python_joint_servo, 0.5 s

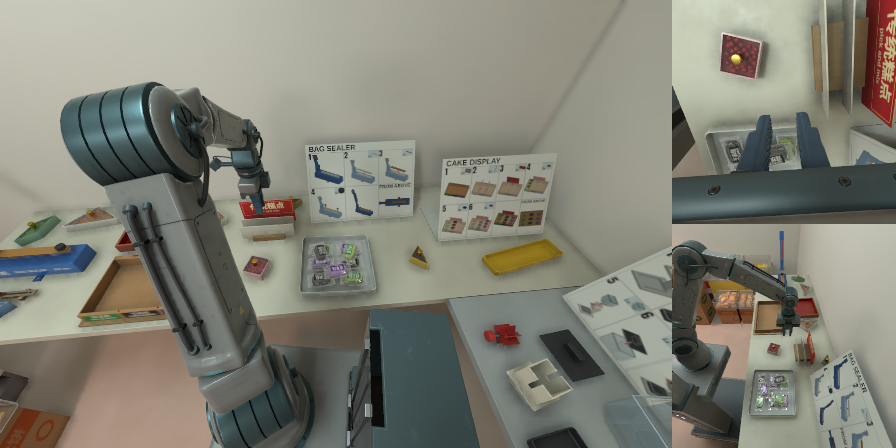R joints 57 23 -21 100 10 59 -89, 198 -472 222, 0 1 -100, 13 -99 -1, 22. Torso joints 530. Base. Head -86 46. Camera -71 70 723, 5 -70 -72, -100 -7 0
arm.servo_j([0.997, 0.406, -0.372, 1.743, 0.167, 1.038, -1.556])
arm.gripper.move(0.022)
torso.move(0.530)
base.move(0.000, 0.000, 0.000)
head.move(-1.498, 0.800)

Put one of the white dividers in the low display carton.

arm.servo_j([1.172, 0.634, -0.343, 1.548, 0.230, 1.003, -1.744])
